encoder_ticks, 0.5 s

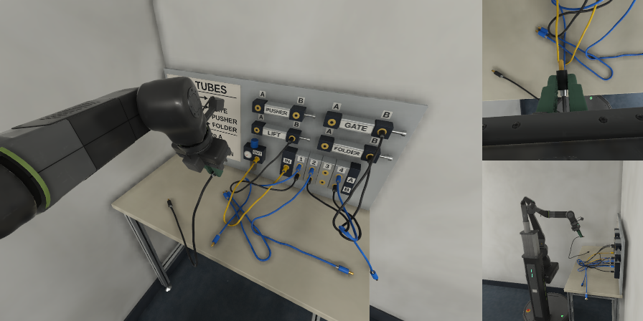R joints 70 0 97 -9 60 22, 106 -400 1089, 1 -42 -91, -100 -2 0, 13. Torso joints 361. Base. Head -63 37. Camera -131 -78 1417, 36 -71 -60, -89 -45 0
2843,2046,3146,1948,2734,2294,13,361,0,0,2048,1331,2470

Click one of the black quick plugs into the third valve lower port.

3099,2090,3147,2065,2672,2004,0,361,0,0,2048,1332,2470
